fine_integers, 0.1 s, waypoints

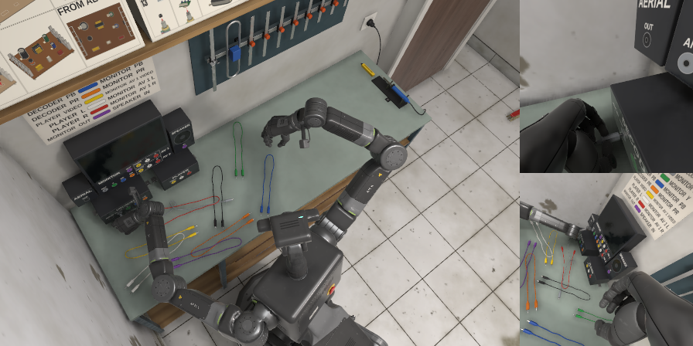R 399 -283 429, 0 0 -100, 86 50 0, 18, tips 15 30 124, 21 63 125, 4 63 125, -12 64 122, -28 66 109. L 770 207 25, 49 -10 -87, -20 -98 0, 1, tips 17 -35 106, 19 -56 108, 6 -45 63, -10 -43 57, -22 -41 51. Base. Camera 53 339 1604, 24 -38 -89, -77 -63 6
39947,-28306,42919,-15667,-27225,56,1775,1489,3028,12421,2104,6308,12510,402,6298,12542,-1246,6359,12179,-2778,6625,10917,77010,20663,2539,29717,-2973,7927,88,1706,-3480,10595,1853,-5626,10784,650,-4509,6325,-998,-4304,5672,-2154,-4122,5141,0,0,0

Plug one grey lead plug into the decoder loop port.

40011,-28257,42908,-15834,-27116,76,1705,1552,3042,12360,2099,6231,12505,404,6317,12550,-1247,6396,12178,-2764,6681,10907,77144,20593,2556,29706,-3004,7942,0,1815,-4073,10318,1949,-5034,10501,648,-4541,6202,-1022,-4331,5612,-2109,-4120,5154,65,-3,-6
